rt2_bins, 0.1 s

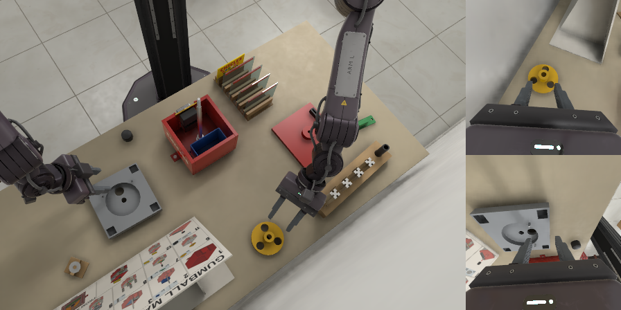R 503 -219 871, -17 42 -89, -93 -37 0, 47. L 684 222 873, 46 -48 -75, -72 -69 0, 44. Base. Camera 816 9 1783, -34 13 -93, 18 98 7

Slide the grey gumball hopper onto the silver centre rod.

0 127 131 123 128 128 128 145 128 128 128 128 128 128 152 128 128 128
